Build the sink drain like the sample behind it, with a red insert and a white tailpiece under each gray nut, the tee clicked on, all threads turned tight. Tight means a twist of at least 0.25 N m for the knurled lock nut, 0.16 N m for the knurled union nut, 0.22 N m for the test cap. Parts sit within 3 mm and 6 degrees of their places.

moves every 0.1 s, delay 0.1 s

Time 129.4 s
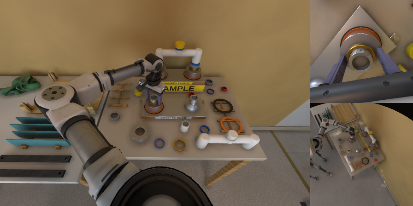C548 R498636375500600500412500547066e435569310

R500500500500436500500e501493500
R500501500501437500500
R500500500501437500500e501494500
R500500500500436500500
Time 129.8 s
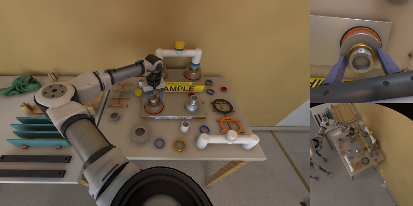C548 R498637375500600500413500450066e435567310

R500500500500439500485e501493500
R500500500500452500500
R500499500500473500500
R500500500500509500500e500501500
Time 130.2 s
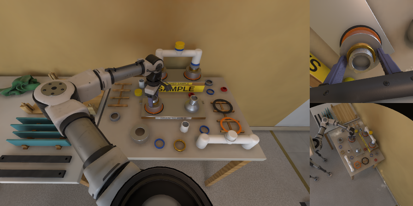C548 R498637375500600500466500406066e436565310

R500500500500542500500
R500500500500560500500e499506500
R500500500500564500494e499505500
R500500500500564500500
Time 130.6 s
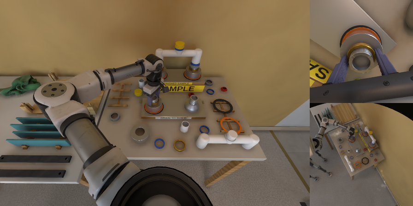C548 R498637375500600500432500427057e435567310

R500500500499564500500e499506500
R500500500499564500500e499503499
R500500500499563500500
R500500500500563500500e499506500
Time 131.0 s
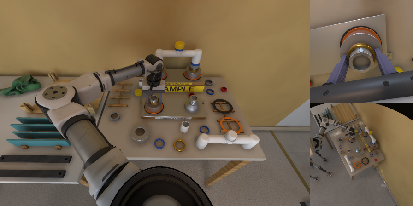C548 R498637375500600500400500509057e435569310

R499500500500564500500e499505500
R499500500499564499500
R499500500499564500500e499503499
R499500500499563500500
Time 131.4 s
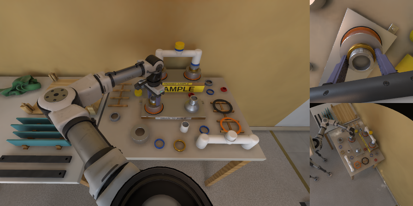C548 R498637375500600500445500583057e434572310

R499500500499563500500e500502500
R499500500499563500500
R499500500499564500500e500501500
R499500500499564500500
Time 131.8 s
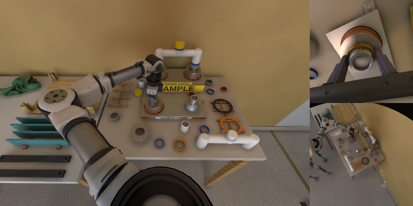C548 R498637375500600501530499595057e434572310

R499500500499564500500e501500501
R499500500499563501500
R499500500500563501500
R499500500500564501500e501501501
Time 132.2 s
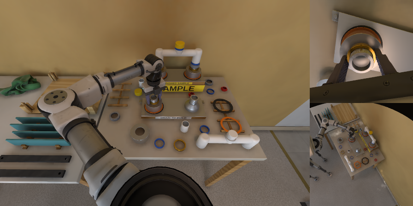C548 R498637375501600500597499525057e434574310

R499500500500561501510
R499500500500548501509
R499500500500532501500
R499500500500516501500
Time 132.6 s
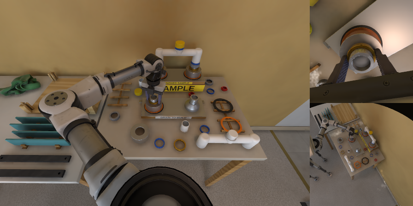C548 R498636375501600500590499456057e434574310

hold
R501500500
Re501496501
hold
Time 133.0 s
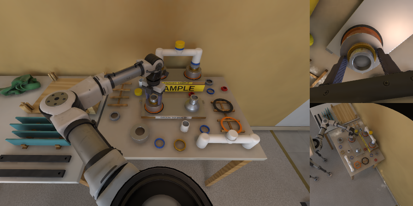C548 R498636375500600500583500444066e434574310

hold
hold
hold
hold
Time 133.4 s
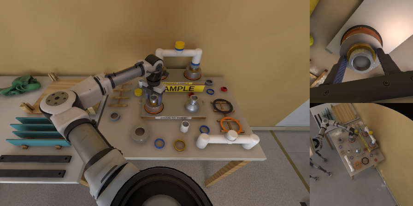C548 R498637375500600500583500444066e434574310

R500499500500476500500
R500500500500452500500e500498500
R500500500500440500500
R500500500500439500500e500497500
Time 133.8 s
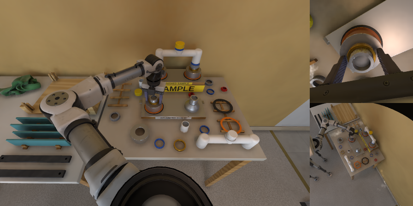C548 R498637375500600500600500494066e434574310

R500500500501439500500
R500500500501439500500e500494499
R500500500500439500500
R500500501500439500500
